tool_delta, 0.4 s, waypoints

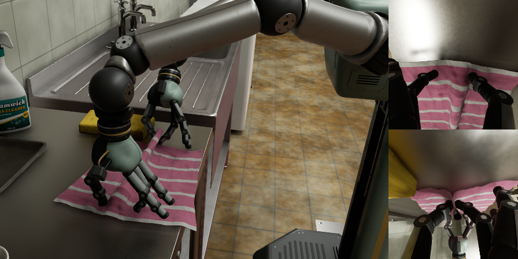R -74 486 919, -14 75 -64, 98 0 -22, 0, tips 0 -7 146, 23 78 145, 0 9 148, -23 78 145. L -126 495 659, 2 100 -2, -97 3 24, 55, tips 0 37 145, 23 -98 133, 0 -35 147, -23 -96 135. Camera 529, 2 45 89, 100 -4 0

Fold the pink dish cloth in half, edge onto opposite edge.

R500501500t500515493i500500500m500479490r500500500 L500498512499501500501t500500500i500496496m500500499r500495496
